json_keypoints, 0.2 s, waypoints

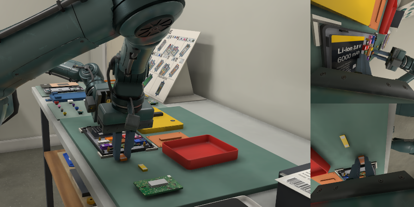R 371 -62 30, 0 26 -97, -100 0 0, 14. L 398 93 35, 2 -84 -54, -2 -54 84, 0. Base. Camera 118 -780 341, 41 88 -25, 91 -42 2
{"right": {"points": [371.4, -92.9, 145.4, 388.3, -61.9, 29.5, 353.9, -61.9, 29.6]}, "left": {"points": [395.8, 194.3, 100.0, 398.0, 87.9, 43.7, 398.3, 98.7, 26.8]}, "base": [0.0, 0.0, 0.000]}

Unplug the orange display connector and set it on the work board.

{"right": {"points": [373.4, -92.6, 139.3, 382.8, -61.8, 23.3, 362.8, -61.8, 23.4]}, "left": {"points": [393.6, 191.8, 82.9, 393.6, 88.0, 21.9, 393.6, 99.5, 5.6]}, "base": [0.2, 0.0, 0.000]}
